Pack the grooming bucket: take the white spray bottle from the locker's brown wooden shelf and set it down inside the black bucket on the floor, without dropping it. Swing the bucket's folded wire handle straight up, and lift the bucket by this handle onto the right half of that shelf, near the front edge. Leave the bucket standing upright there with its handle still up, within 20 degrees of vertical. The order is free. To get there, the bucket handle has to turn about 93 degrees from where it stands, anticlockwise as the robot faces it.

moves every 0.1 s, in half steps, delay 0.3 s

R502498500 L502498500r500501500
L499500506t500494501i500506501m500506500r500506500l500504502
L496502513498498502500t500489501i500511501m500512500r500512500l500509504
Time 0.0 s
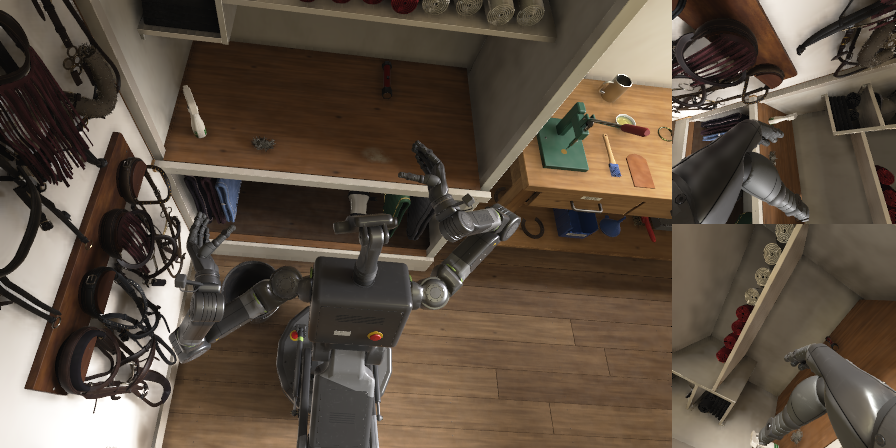C564 R579742416412487545545501589096t515488623i521606624m504606625r487607622l472604602e666796398 L450757368542483589579459455096t515512623i521394624m504394625r487393622l472396602e428829305

L491508529493496505500t500488501i500512501m500512500r500512500
L484514546489494506500t500487500i500512500m500512500r500512500l500504502
L474520565486492510500t500498500i500501500m500501500r500506500l501505503
L468526580484488511500t500487500i500506500m500504500r500506500l501507503
L462532591479486513500t500497500i500502500m500503500r500502500l500507502
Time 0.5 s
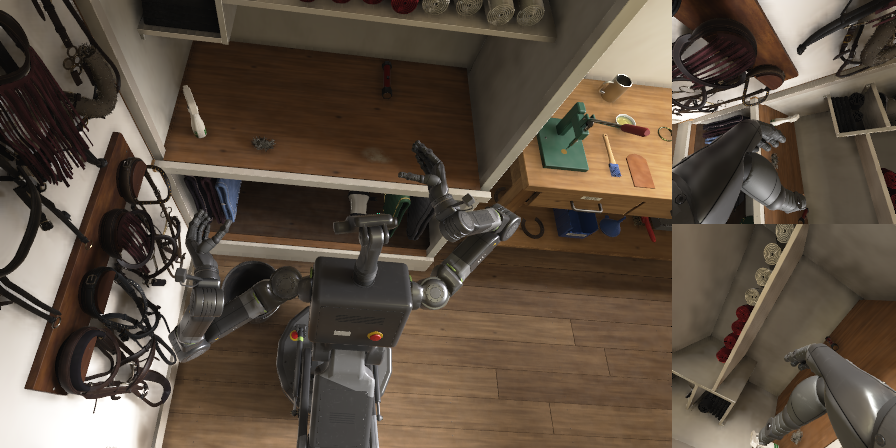C564 R579742416412487545545501589096t515488623i521606624m504606625r487607622l472604602e666796398 L447759375540489591582459459071t515496624i521411626m504409625r488410622l472404606e428828306

L461534595479486513500t500497500i500503500m500505500r500503500l500504501e484472522
L459534596479486513500t500494500i500503500m500502500
L460532601479486513500t501479498i500510500m500505500
L460530601478484512500t500498500i500501500m500502500
R502500498 L464528601478484512500t500508500
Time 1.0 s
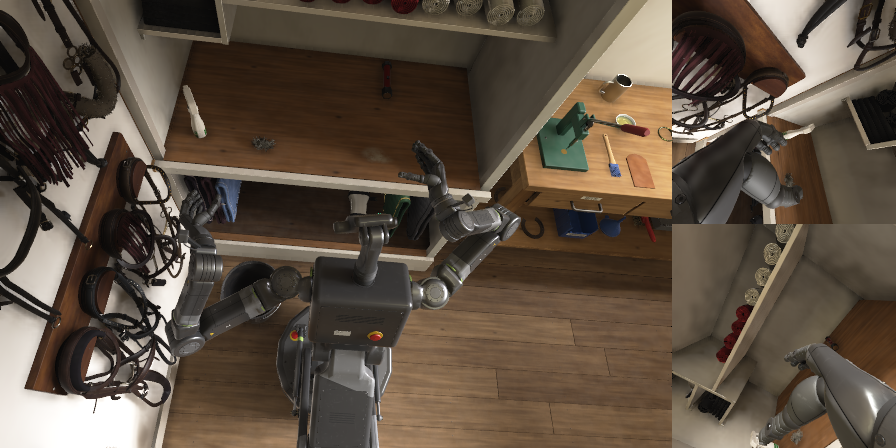C564 R579742416412487545545501589096t515488623i521606624m504606625r487607622l472604602e666796398 L437768397531507595589463474062t515490625i521414626m504413625r488414622l472412609e424822310

L467524604477484514500e470450578
L471520607477482514500e469456608
L475516607477482514500e471474641
L477512608475480514500t500501500
L480510604476480512500
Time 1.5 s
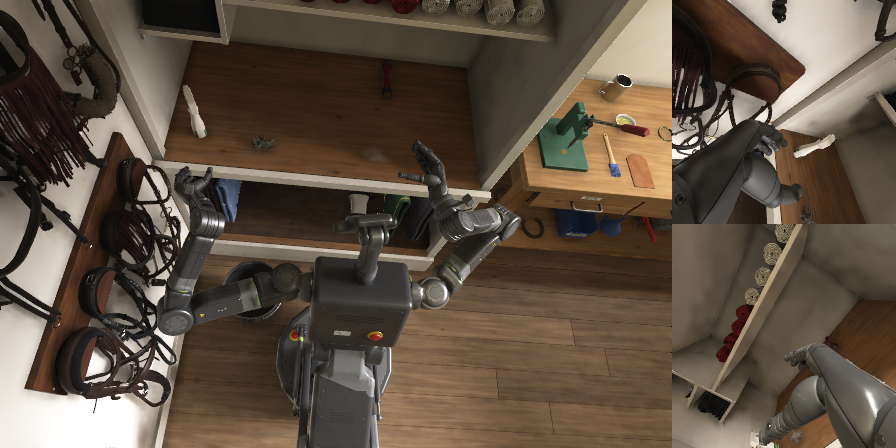C564 R579743416412487545545501589096t515488623i521606624m504606625r487607622l472604602e666796398 L427776423516530594595471493061t515490624i521415626m504415625r488414622l472412609e418809327

L486512603474478510500e522534707
L493508596476478510500e535508657
L498498579480480511500e532472597
L497496564482482509500e523452553
L497498562482482509500e525442545
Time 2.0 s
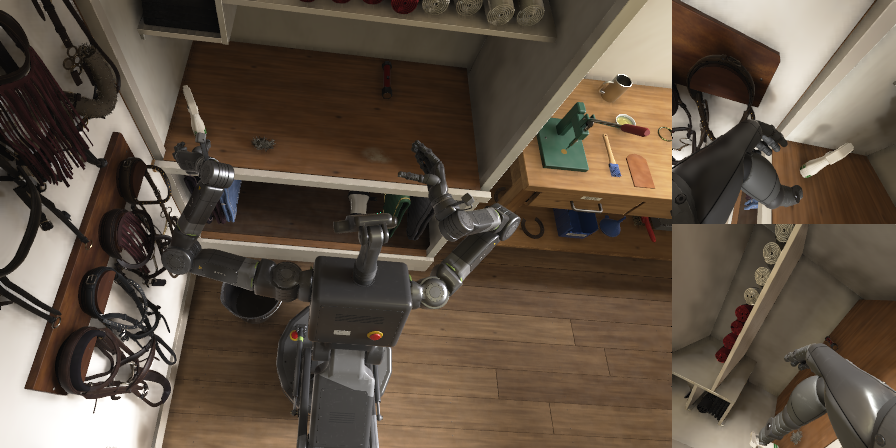C564 R579743417412487545545501589096t515488623i521606624m504606625r487607622l472604602e666796398 L421781450496551586597482515061t515491624i521415626m504415625r488414622l472412609e419813374

L497500573478478508500e533434553
Re502502498 L499504573476478508500e542436558
L501500563480480509500e547446557
L500502545484484507500e540464548
L501498529491490505500e529474532
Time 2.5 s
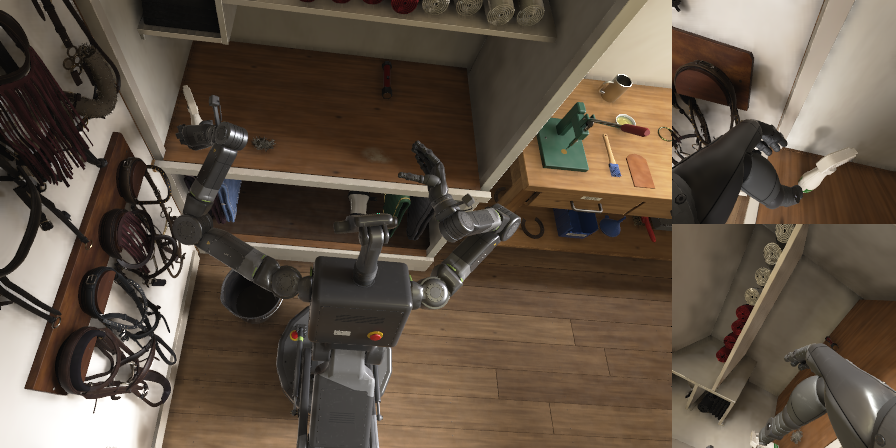C564 R579742416412487545545501589096t515488623i521606624m504606625r487607622l472604602e666796397 L419782468478566572594493534061t515491624i521415626m504415625r488414622l472412609e427798388

L502498513495494503500
hold
hold
L500498498500500500500
hold
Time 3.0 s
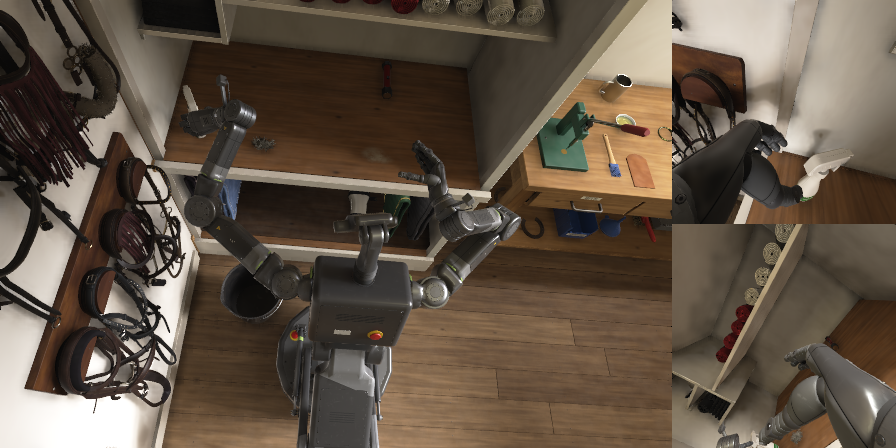C564 R579743416412487545545501589096t515488623i521606624m504606625r487607622l472604602e666796397 L419783475470571564590500543061t515491624i521415626m504415625r488414622l472412609e433792395

L500496500t500498500i500501500m500502500r500502500l500502500
L497498508t500497500m500501500
L492502521t500489500i500504500m500503500r500505500l500505500
L483510540500502500500t500497500m500504500
L476514555t500498500i500504500m500505500r500504500l500504500
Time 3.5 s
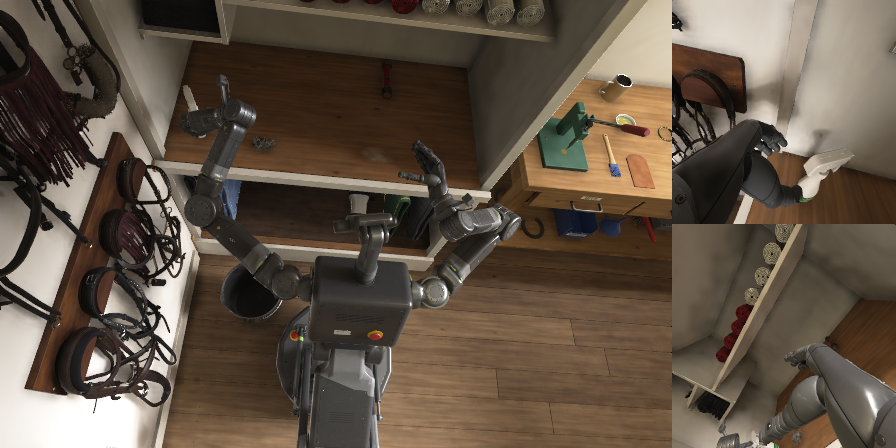C564 R579743416412487545545501589096t515488623i521606624m504606625r487607622l472604602e666796397 L418783476470571564590500543059t515490624i521415626m504416625r488416622l472414609e434792395

L471516558t500496500m500501500
L473514558t501485498i500507499m500503499r500504500l500503500
L477514549t500498500i500504500m500505500r500504500l500504500
L483510538t499501500i500504500r500504500
L490504523t500499500i500502500m500501500
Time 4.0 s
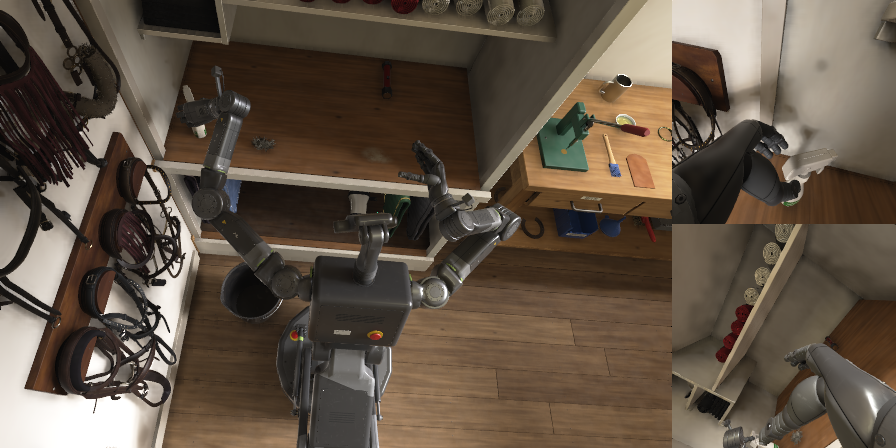C564 R579743416412487545545501589096t515488623i521606624m504606625r487607622l472604602e666796397 L412787490470571564591500542043t516479624i521422625m504420625r488421622l472420609e440792402

L494500511t500502500m500501500
L499498504t500502500
hold
hold
Lt500498500i500502500m500502500r500502500l500502500
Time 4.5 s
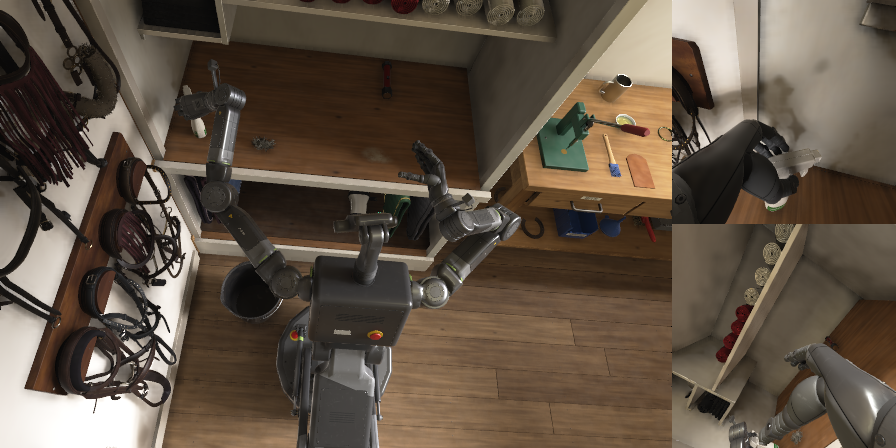C564 R579743416412487545545501589096t515488623i521606624m504606625r487607622l472604602e666796397 L409789496470571564591500542039t515480624i521426625m504425625r488425622l472423609e444792406

Lt500496500i500505500m500505500r500505500l500505500
Lt500496500m500505500r500505500
Lt500496500i500505500m500505500r500505500l500505500
Lt500496500i500505500m500505500r500505500l500505500
Li500505500m500505500r500505500l500505500
Lt500496500i500505500m500505500r500505500l500505500
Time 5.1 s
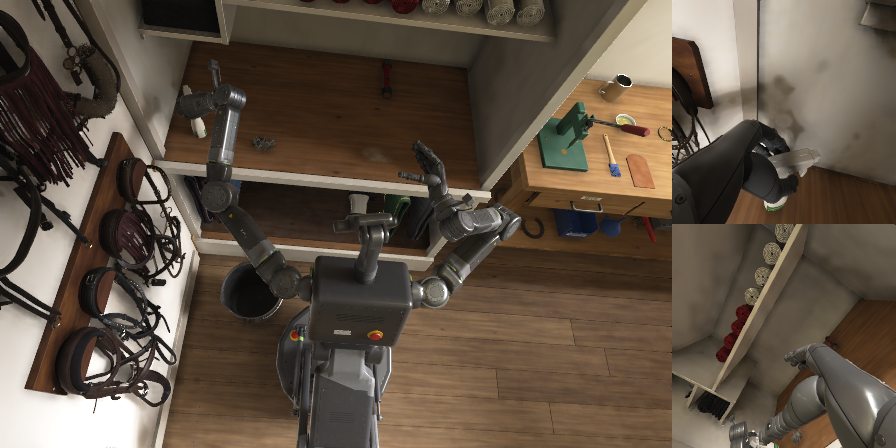C564 R579743416412487545545501589096t515488623i521606624m504606625r487607622l472604602e666796397 L409789496470571564591500542030t515476624i521431625m504431625r488431622l472428609e444792406

Lt500496500i500505500m500505500r500505500l500505500
Lt500499500i500505500m500505500r500505500l500505500
Lt500491498i500504499m500502499r500502499l500505500
L500498498t502478493i500509497m500504498r500503499
Lt503467487i499514494m500506496r500504499
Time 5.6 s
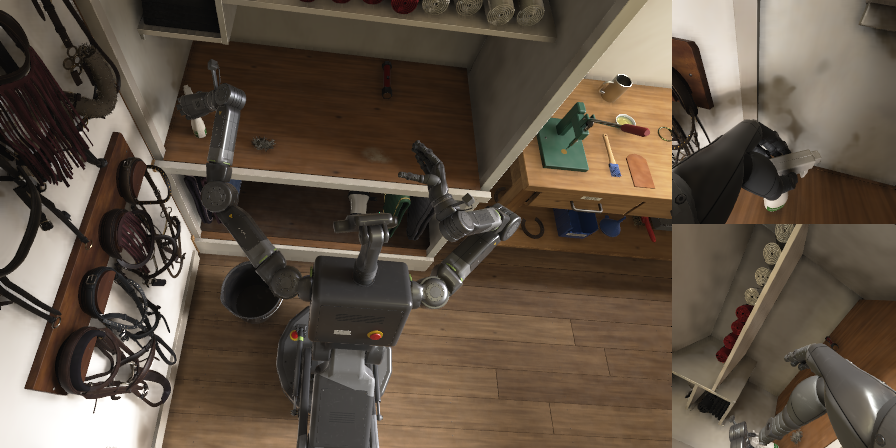C564 R579743416412487545545501589096t515488623i521606624m504606625r487607622l472604602e666796397 L409789496470571564591500542021t515474625i521438626m504438626r488438622l472436609e444792406

Lt503470488r500503499l501502499
L503492496t502470488i499517494m500509497r501504499l501503499
L505486497l501502500
L505474495l500501500
L508458489i500518493
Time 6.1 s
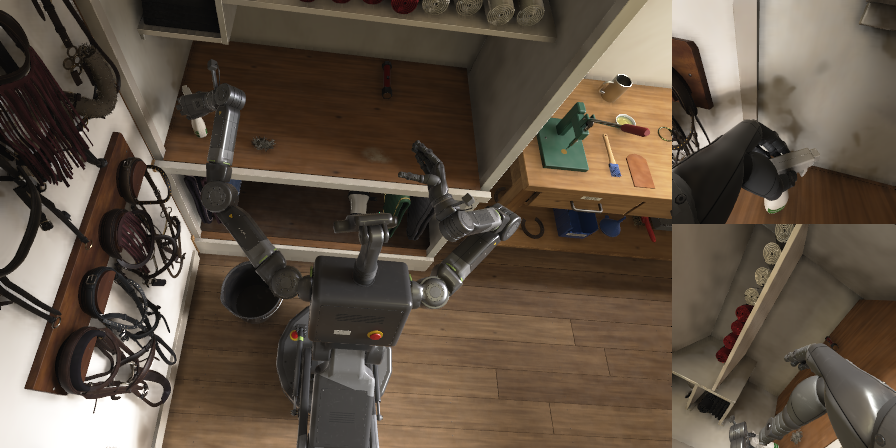C564 R579743416412487545545501589096t515488623i521606624m504606625r487607622l472604602e666796397 L409789496470571564591500542018t516471624i520437625m504438625r487439622l472440609e444792406

L511448482
L517442475e509470494
L520450465e498476487
L523458459e489482480
L520472465e489494484
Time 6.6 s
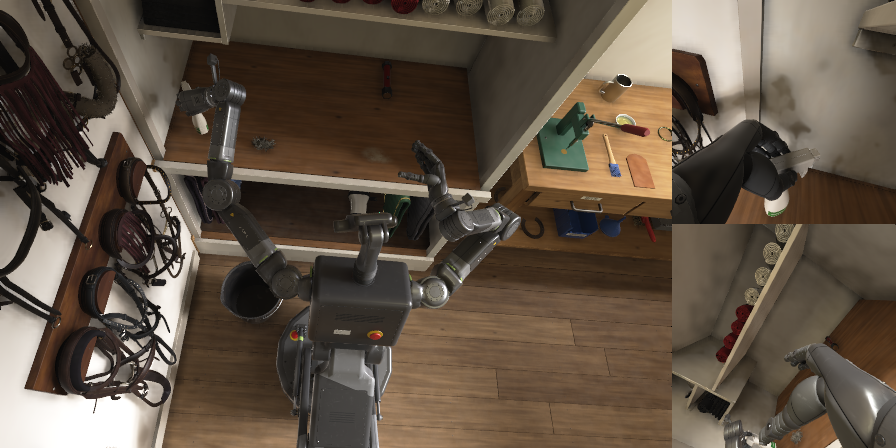C564 R579743416412487545545501589096t515488623i521606624m504606625r487607622l472604602e666796397 L410780493470571564591500542018t516471624i521438625m504438625r488439622l472440609e446788406

L517482475
L511490486
hold
hold
Lt500470488l501502500
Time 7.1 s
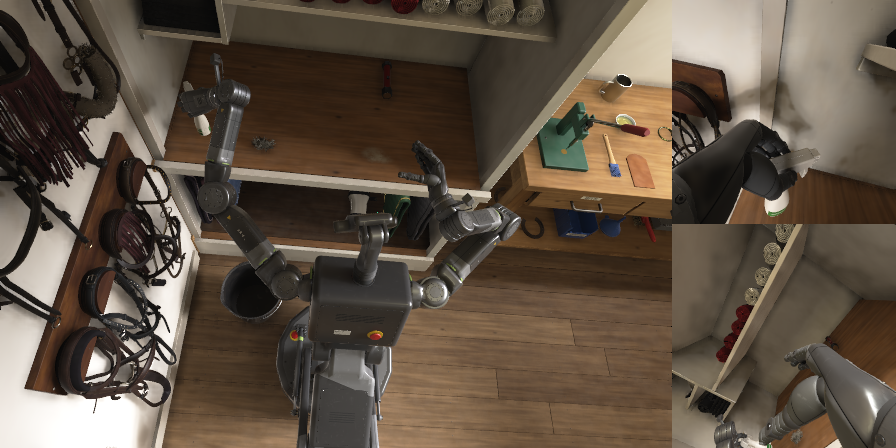C564 R579743416412487545545501589096t515488623i521606624m504606625r487607622l472604602e666796397 L415774487470571564591500542018t516471624i521438625m504438625r488439622l472440609e443785402

hold
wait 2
L505492495
hold
hold
L503494496
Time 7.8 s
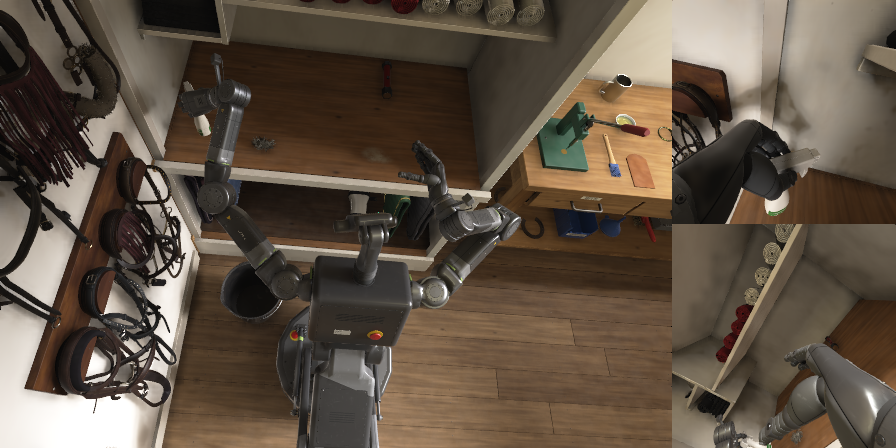C564 R579743416412487545545501589096t515488623i521606624m504606625r487607622l472604602e666796397 L415774486470571564591500542018t516471624i521438625m504438625r488439622l472441609e443785402

hold
hold
L502496490500504500500
L502496480500508500500
L502498466502514502500
L502498454502520502500
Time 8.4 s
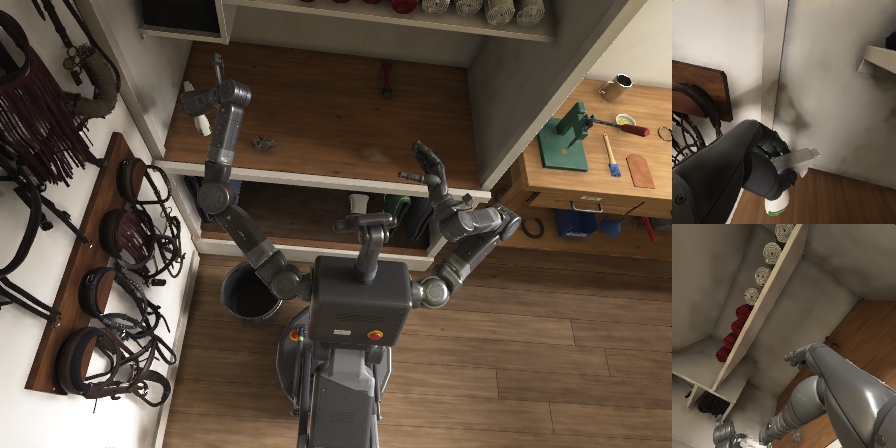C564 R579743416412487545545501589096t515488623i521606624m504606625r487607622l472604602e666796397 L415773486470571564591500542018t516471624i521438625m504438625r488439622l472441609e443785402

L503502438501528504500
L506504422499534504500
L508508410499536506500
L511512402497538506500t499470488m501509496e443540407
L516520399495538505500
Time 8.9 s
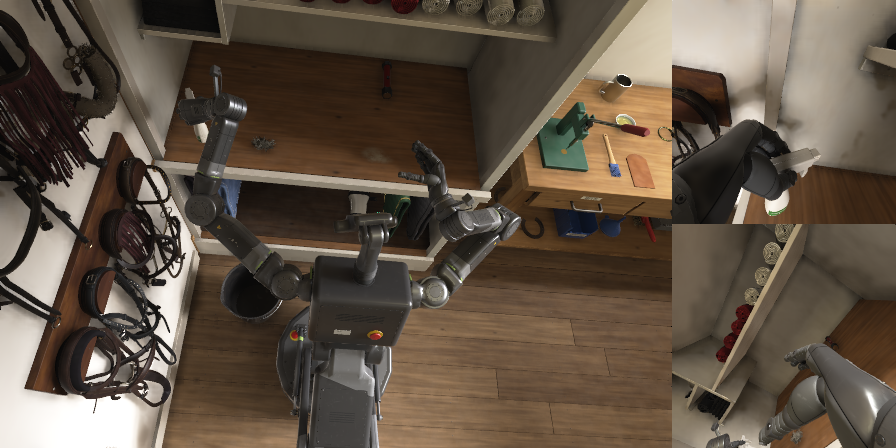C564 R579743416412487545545501589096t515488623i521606624m504606625r487607622l472604602e666796397 L416775476480569569597503525018t516471624i521438625m504438625r488439622l472441609e429793389

L519530402493536505500
L520544410491534505500
L521556418491534505500
L520572431493532505500
L522582445495530505500
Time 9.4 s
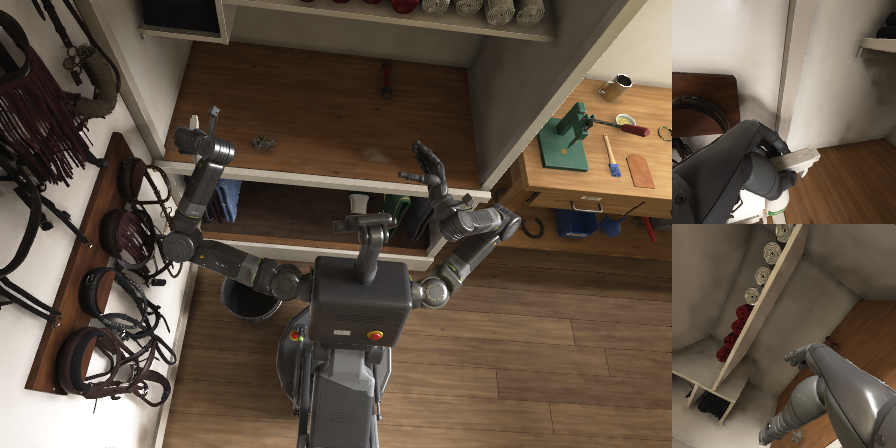C564 R579743416412487545545501589096t515488623i521606624m504606625r487607622l472604602e666796397 L420781451499571570599508493018t516471624i521438625m504438625r488439622l472441609e417805365

L522594457495530505500
L522598469497528504500e505556405
Re497502504 L521604475497528504500e514556409
L522604480497528504500e521554414
L522600481500526502500
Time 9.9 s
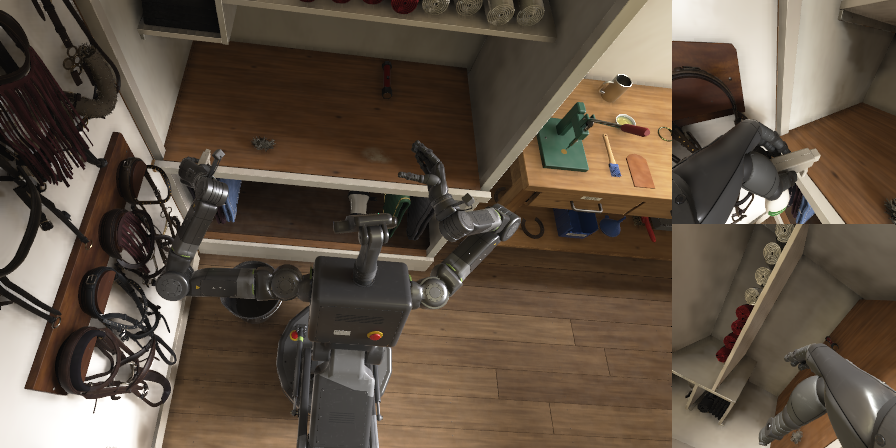C564 R579743416412487545545501589096t515488623i521606624m504606625r487607622l472604602e666796397 L426803437514575564593512466018t516471624i521438625m504438625r488439622l472441609e415820339

L522606480500526502500
L522604480502528502500e536536423
L524602478502528502500e537530429
L527600476500526502500e535524437
Re498500502 L527602472499526504500e534518443
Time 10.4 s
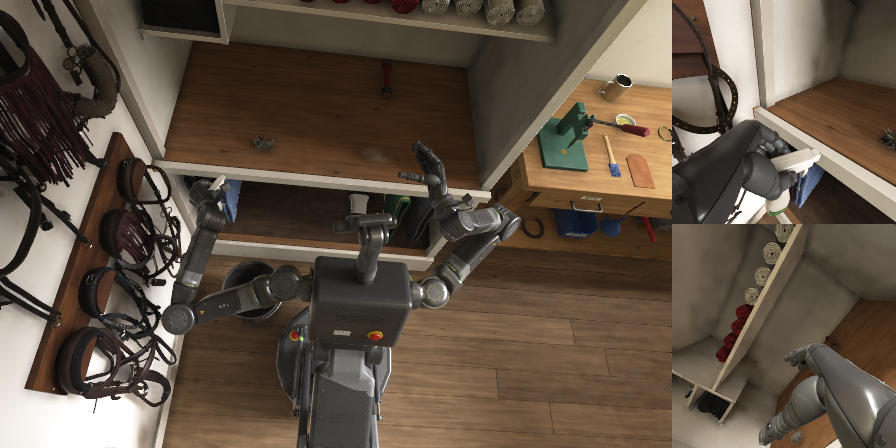C564 R579743416412487545545501589096t515488623i521606624m504606625r487607622l472604602e666796397 L432834431528576558581514442018t516471624i521438625m504438625r488439622l472441609e422832318

L530596469499526504500e531510449
L533598463498528502500e528500454
L535596462496526501500
L538592460496526501500t498470489r500504498l501502499
L540592456495528503500
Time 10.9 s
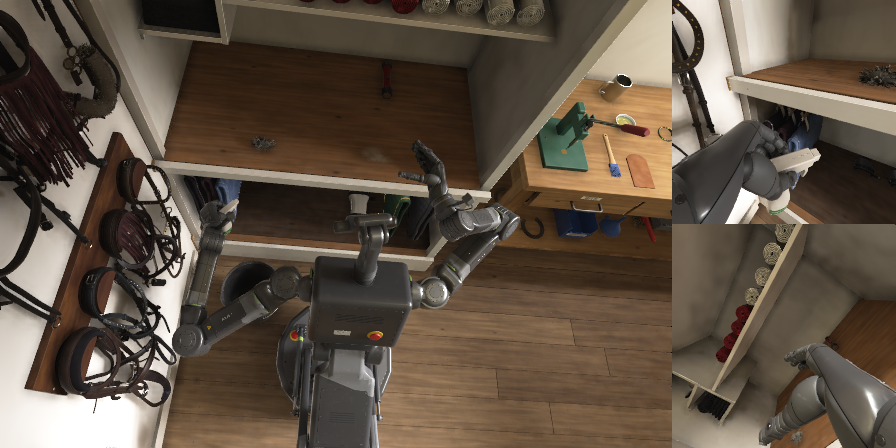C564 R579743416412487545545501589096t515488623i521606624m504606625r487607622l472604602e666796398 L439859425538577551566515427018t516471624i521438625m504438625r488439622l472441609e431836303

L541588454495528503500e497462491
L541586452493526503500e487456506
L543584453492526501500e473446526
L543582451490526500500e458434553
L541582452490526500500
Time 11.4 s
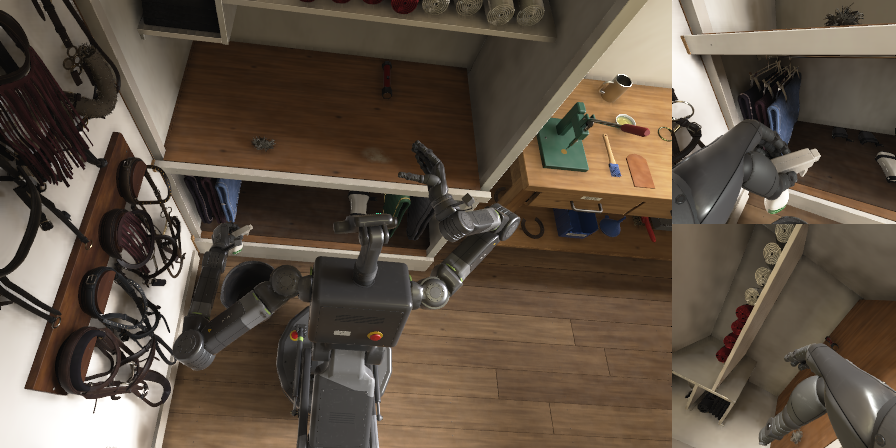C564 R579743416412487545545501589096t515488623i521606624m504606625r487607622l472604602e666796398 L449884414548580537547513413018t515471624i521438625m504438625r488439621l472441609e432828299

L536568460494522501500
L528554466494518501500
L520534477496512499500
L513518484498508500500t499469488m501508497r500503499l501501500
L506508491
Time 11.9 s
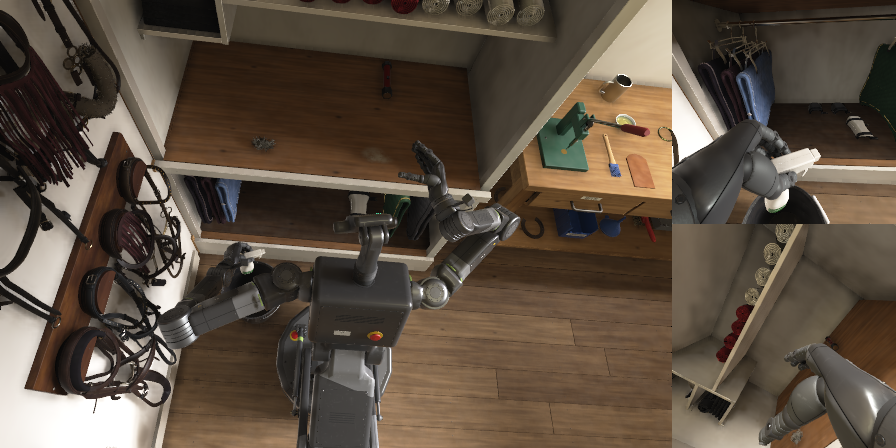C564 R579743416412487545545501589096t515488623i521606624m504606625r487607622l472604602e666796398 L459905402554582520527506404018t515472624i521438625m504438625r488439621l472441609e421813318

L502500498500502500500
L502496500
R502498498
hold
hold
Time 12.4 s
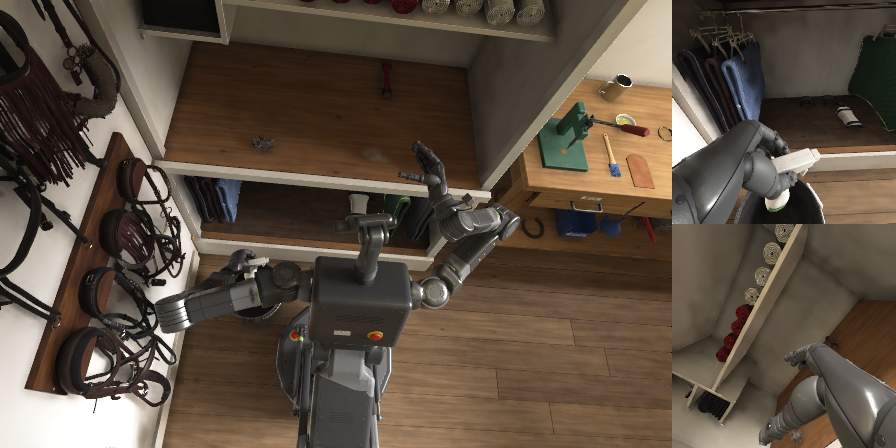C564 R579743416412487545545501589096t515488623i521606624m504606625r487607622l472604602e666796398 L462909399555582516522505403018t515471624i521438625m505438625r487439621l472440609e419812323

hold
L500496502
L498496502
hold
hold
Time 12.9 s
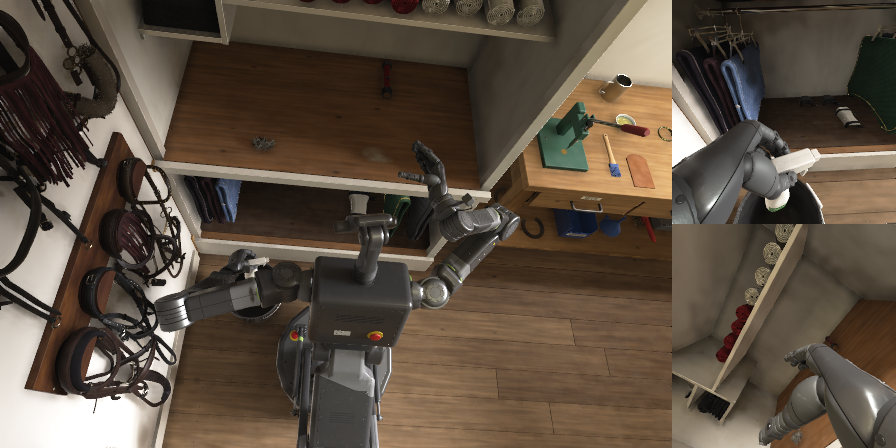C564 R579743416412487545545501589096t515488623i521606624m504606625r487607622l472604602e666796398 L462909399555582516522504403018t515471624i521438625m505438625r487439622l472440609e419812323

hold
R504504501 L502500498
R503520505e501518506 L502516498498500502500e499506516
R503538509498500502500e499534518 L500534498e497510540
R504556513e497546526 L502552498e495516562
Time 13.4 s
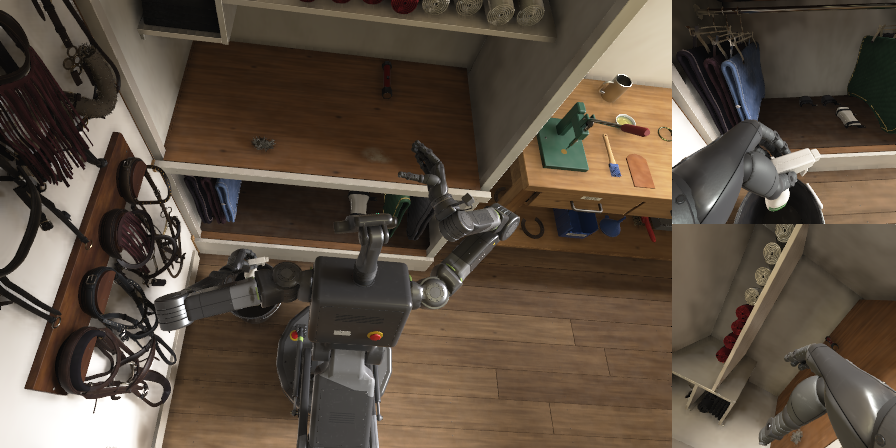C564 R579743416412487545545501589096t515488623i521606624m504606625r487607622l472604602e666797398 L461909399555582516522504403018t515471624i521438625m505438625r487439622l472440609e419812323

R503558507498500500500e497548526 L504556501500500500500e494522570
R504552501e498542524 L502550498e497524562
R503542494e494536523 L500540498e501522551
R501540492e494534523 L501538496e503524549
R501534492e492530521 L502534498e504522547
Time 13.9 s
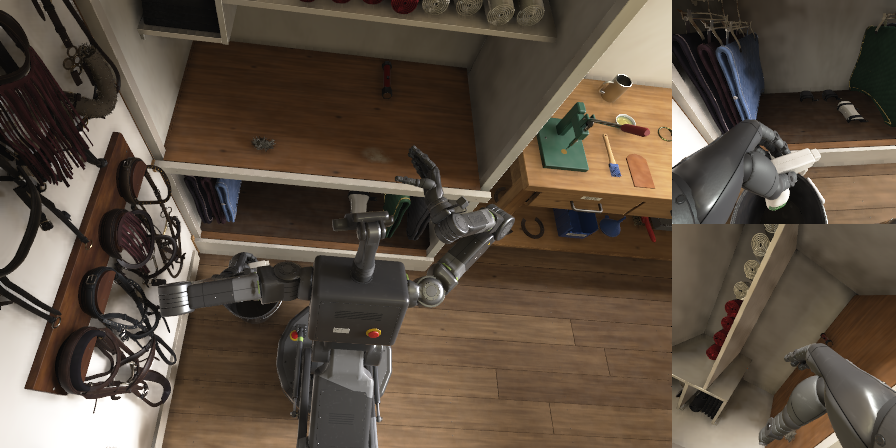C564 R579755419412488545545503589096t515488623i521606624m504606625r487607622l472604602e665807403 L461921399555582514522503402018t515472624i521438625m505438625r487439622l472440609e417817338

R502528490502500500500e493524517 L502528500t500469487i499516494l500502499e505518550
R503516484504500501500e489516514 L500516502502500500500e510508548
R501502484e493504507 L500502500504500499500e509504542
R502492488 Le504498523
hold
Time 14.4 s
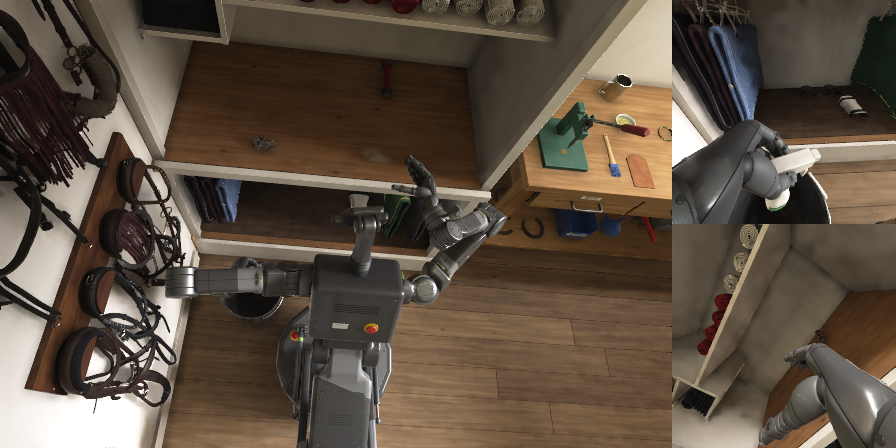C564 R579765418412488545545502589096t515488623i521606624m504606625r487607622l472604602e664814408 L461931399555583515522503402018t515471624i521438625m505438625r487439622l472440609e419822351

hold
L502500498
L502498500
L502504500
L500514498498500502500
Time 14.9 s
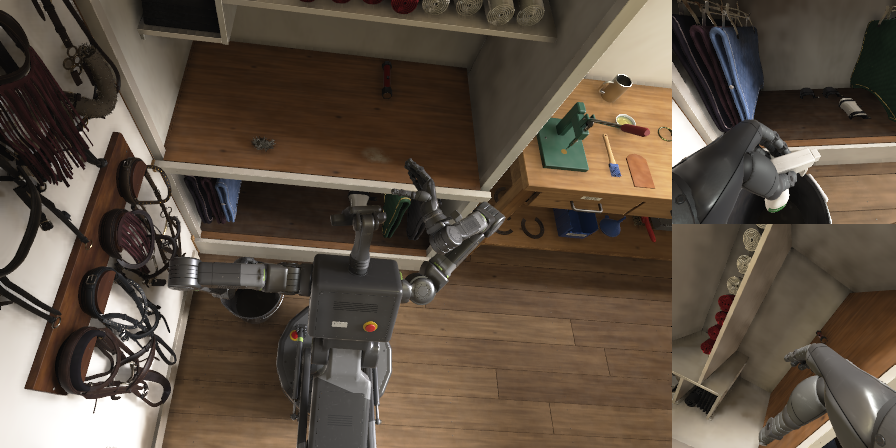C564 R579764416412487545545501589096t515488623i521606624m504606625r487607622l472604602e663813408 L461931399555582516522505403018t515471624i521438625m505438625r487439622l472440609e419822354

L501536496
L501558496496498499500
L502578498
L503592496
L502598498498500502500
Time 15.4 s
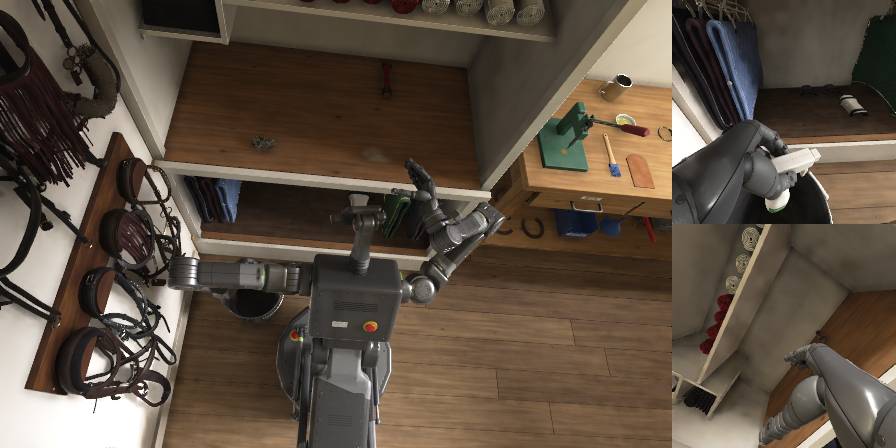C564 R579765416412487545545502589096t515488623i521606624m504606625r487607622l472604602e663813408 L461937399555582515522503403018t515471624i521438625m505438625r487439621l472441609e417829357

L502598498
L500598498
L500598498
L500600498
L500598500e529598532
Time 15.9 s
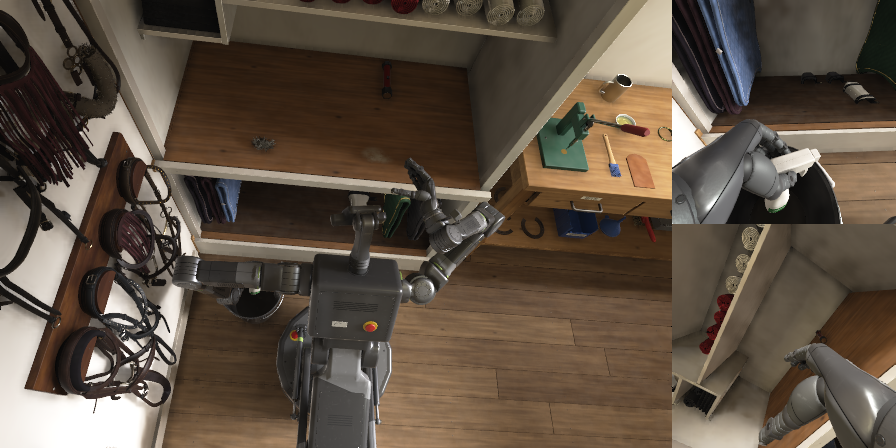C564 R579765416412487545545502589096t515488623i521606624m504606625r487607622l472604602e663813408 L462962399556582514522501403018t515471624i521438625m505438625r487439622l472440609e416854366

L500594500
L500588500
L501580496
L500568498
L500550500
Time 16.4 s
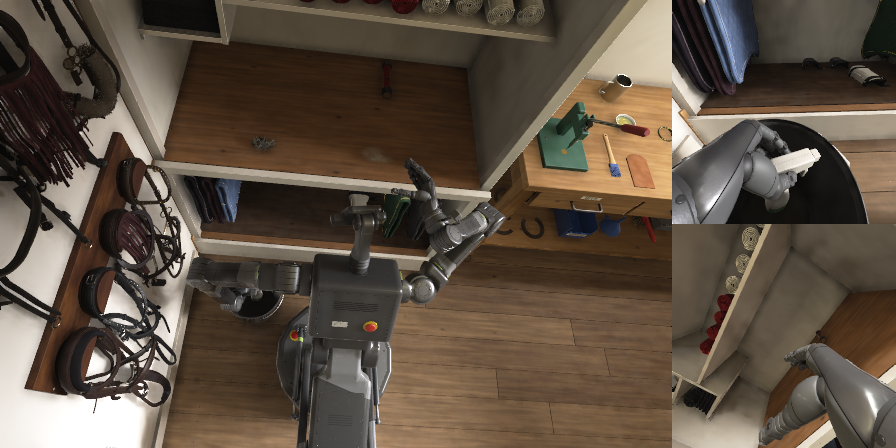C564 R579765416412487545545502589096t515488623i521606624m504606625r487607622l472604602e663813408 L462988399556582514522501403018t515471624i521438625m505438625r487439622l472440609e424879373

L498538498
L498528500
L500522500
L500516500
L498508498t501471489m500508497l501501500
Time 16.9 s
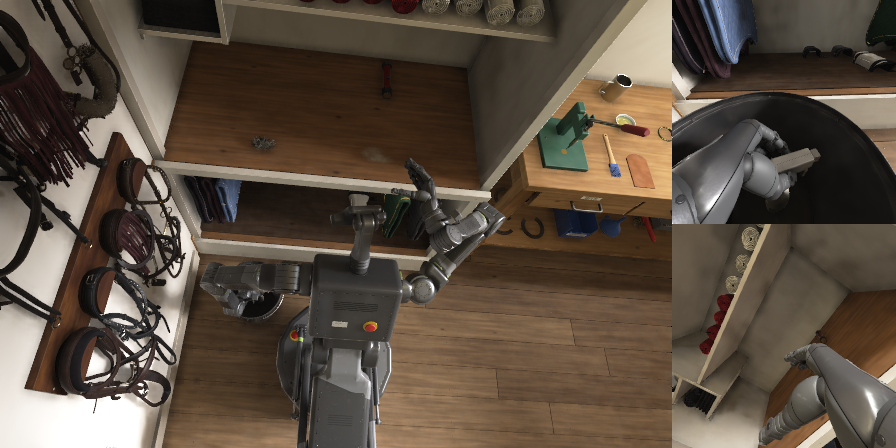C564 R579765416412487545545502589096t515488623i521606624m504606625r487607622l472604602e663813408 L462999399556582514522501403018t515471624i521438625m505438625r487439622l472440609e431892374

L498504500t500485496i500508498m500504499r500502500
L500500500500500500500t499500500i500499500m501500500r500499500l499500500
Lt499501500m500499500l499499500
Lt499501500i500499500m500498500r500498500l500498500
Lt499501500i500498500m500498500r500497500l500497500
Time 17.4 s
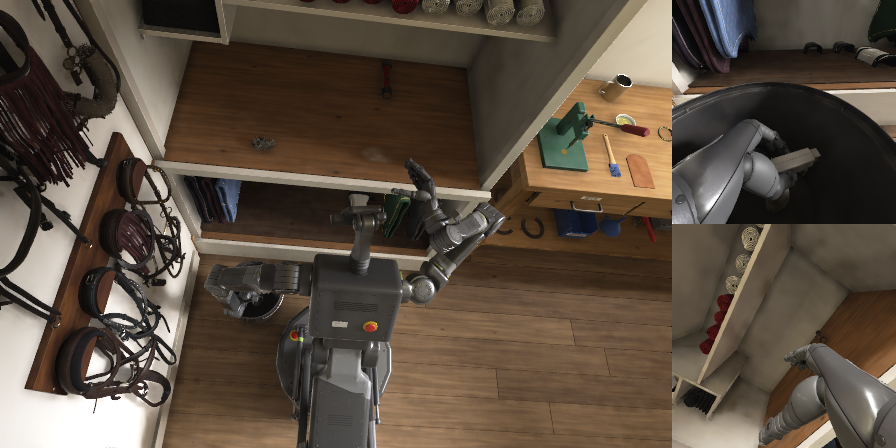C564 R579765416412487545545502589096t515488623i521606624m504606625r487607622l472604602e663813408 L462999399555582514523501403019t516472624i521438625m505438626r487439622l472440609e433894373

Lt499503500i500497500m500497500r500496500l500496500
Lt500507500i500491500m500491500r500490500l500487500
Lm499492500r500491500l501489500
Lt500503500l501491500
hold
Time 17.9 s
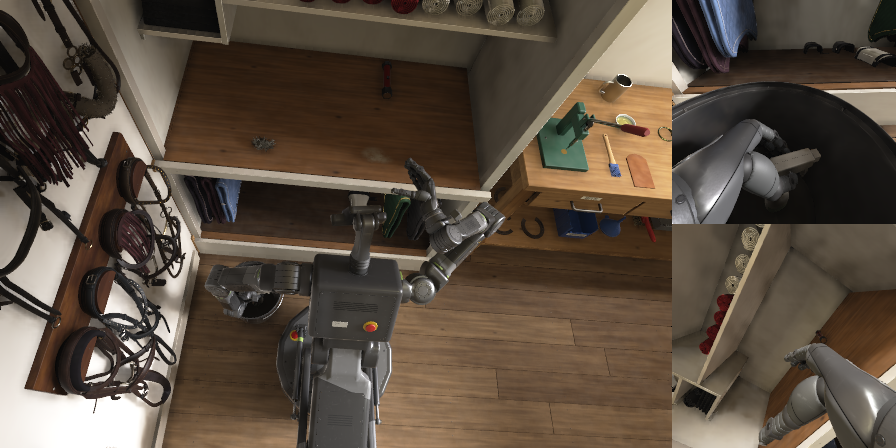C564 R579765416412487545545502589096t515488623i521606624m504606625r487607622l472604602e663813408 L462999399556582514522501403027t515476625i521434625m505434626r487434622l472436609e433895373

hold
hold
hold
hold
hold
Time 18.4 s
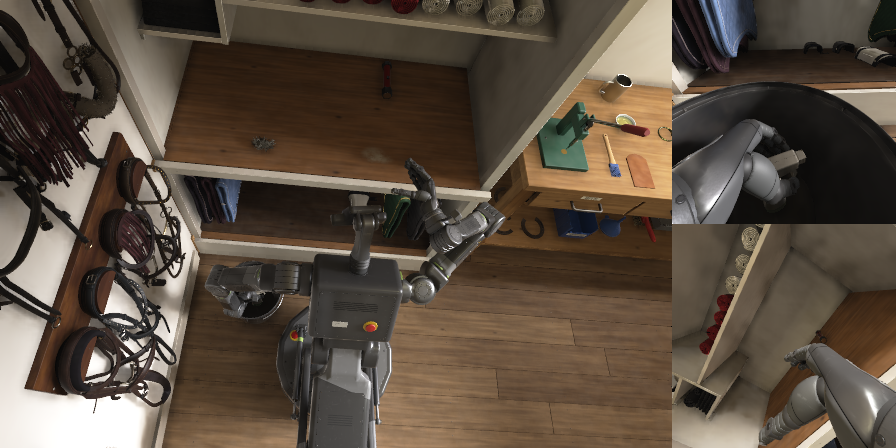C564 R579765416412487545545502589096t515488623i521606624m504606625r487607622l472604602e663813408 L462999399555582514522501403038t515480625i521427625m504427626r487426622l473424609e433895373

hold
hold
hold
hold
hold
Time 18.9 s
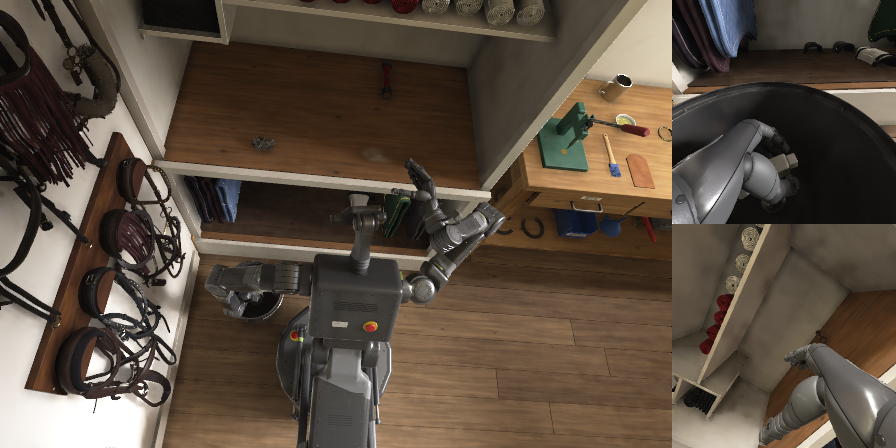C564 R579765416412487545545502589096t515488623i521606624m504606625r487607622l472604602e663813408 L462999399555582514522501403038t515480625i521427625m504427626r487426622l473424609e433895373

hold
hold
hold
hold
hold
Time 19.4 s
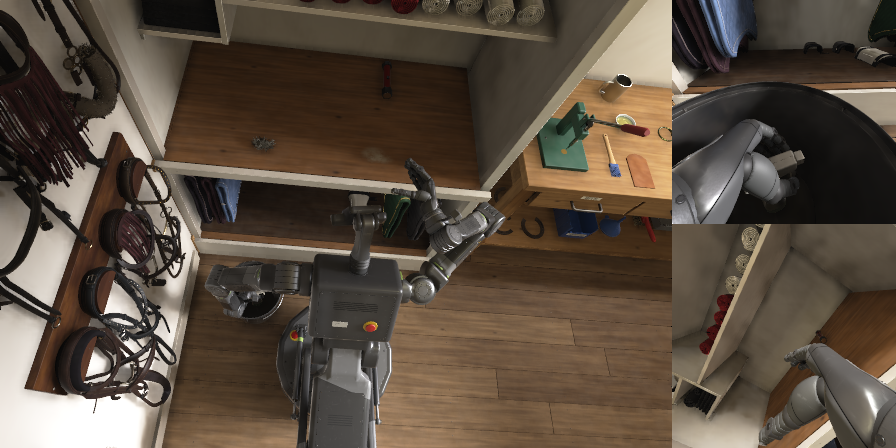C564 R579765416412487545545502589096t515488623i521606624m504606625r487607622l472604602e663813408 L462999399555582514522501403038t515480625i521427625m504427626r487426622l473424609e433895373

hold
hold
hold
hold
hold
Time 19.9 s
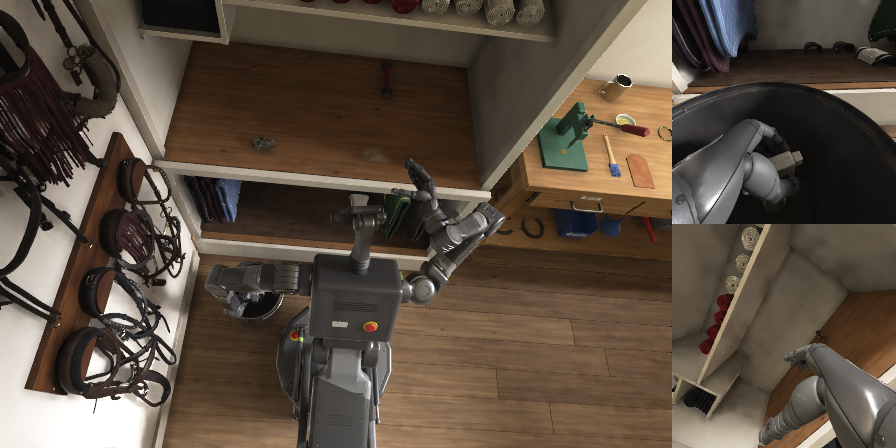C564 R579765416412487545545502589096t515488623i521606624m504606625r487607622l472604602e663813408 L462999399555582514522501403038t515480625i521427625m504427626r487426622l473424609e433895373

hold
hold
hold
hold
hold
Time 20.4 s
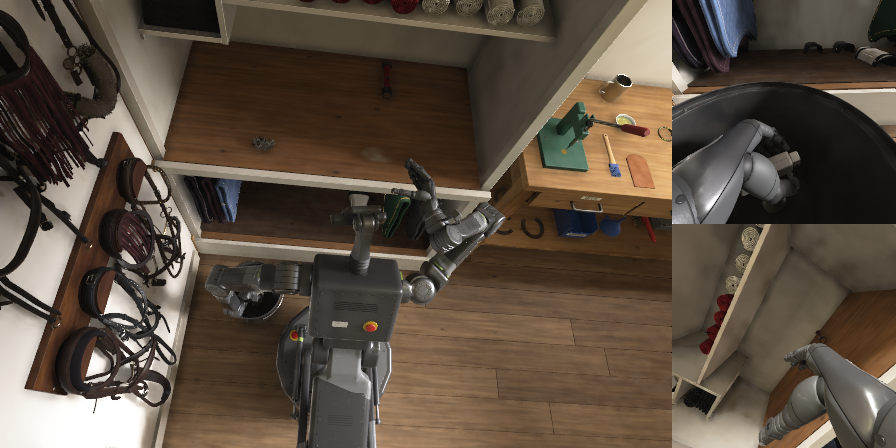C564 R579765416412487545545502589096t515488623i521606624m504606625r487607622l472604602e663813408 L462999399555582514522501403038t515480625i521427625m504427626r487426622l473424609e433895373

hold
hold
hold
hold
hold
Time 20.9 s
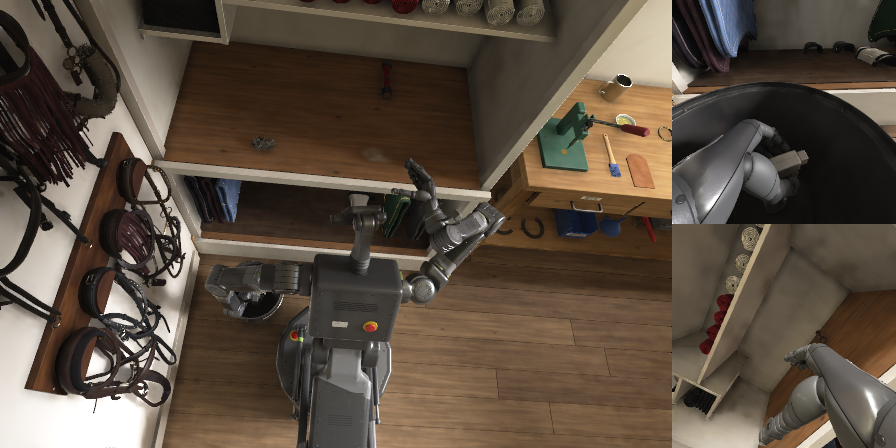C564 R579765416412487545545502589096t515488623i521606624m504606625r487607622l472604602e663813408 L462999399555582514522501403038t515480625i521427625m504427626r487426622l473424609e433895373

hold
hold
hold
hold
hold
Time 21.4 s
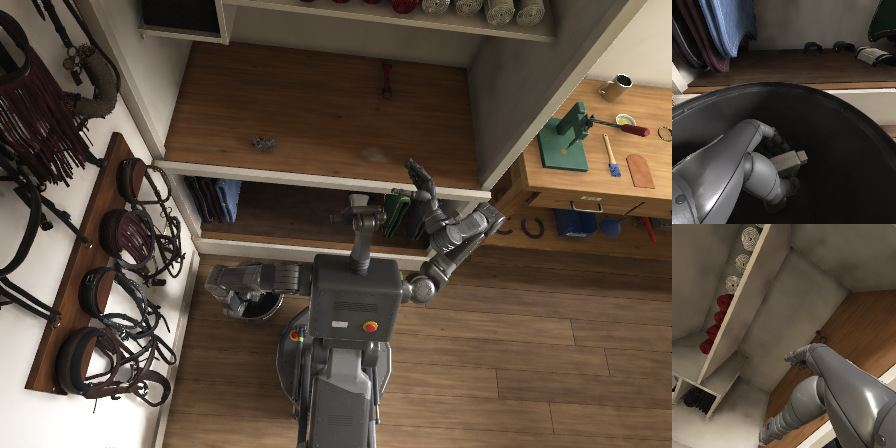C564 R579765416412487545545502589096t515488623i521606624m504606625r487607622l472604602e663813408 L462999399555582514522501403038t515480625i521427625m504427626r487426622l473424609e433895373

hold
hold
hold
hold
hold
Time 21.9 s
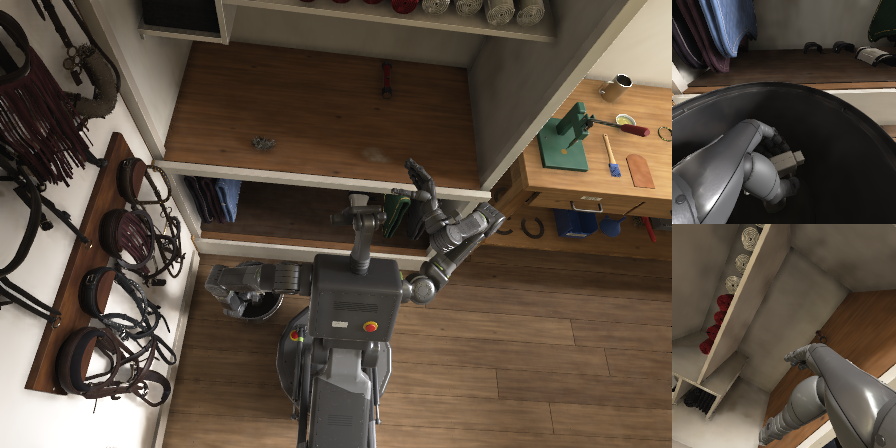C564 R579765416412487545545502589096t515488623i521606624m504606625r487607622l472604602e663813408 L462999399555582514522501403038t515480625i521427625m504427626r487426622l473424609e433895373

hold
hold
hold
hold
hold
